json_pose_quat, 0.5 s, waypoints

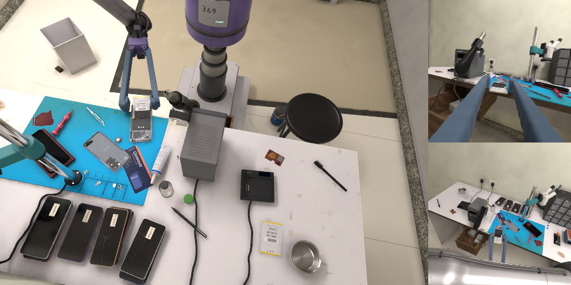R 547 -194 35, 95 31 -1, 31 -95 0, 78. Camera 1032 126 815, -44 -3 -90, -17 98 5
{"arm": {"position": [0.547, -0.194, 0.035], "rotation": [0.109, -0.701, -0.113, -0.696], "gripper": 0.078}}

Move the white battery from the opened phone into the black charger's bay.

{"arm": {"position": [0.539, -0.199, 0.079], "rotation": [0.225, -0.666, -0.376, -0.603]}}
